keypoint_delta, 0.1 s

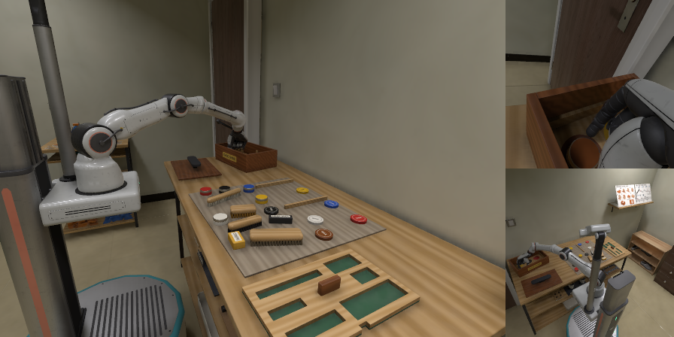R -140 396 1621, -27 96 7, 24 0 97, 36, tips 21 27 177, 21 106 179, 9 63 90, -15 60 81, -32 59 73. Base. Camera 440, 0 29 96, 100 -1 0

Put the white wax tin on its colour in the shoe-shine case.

R500500500499500496501500505t500498500i500502500m500500509r500498507l501498505
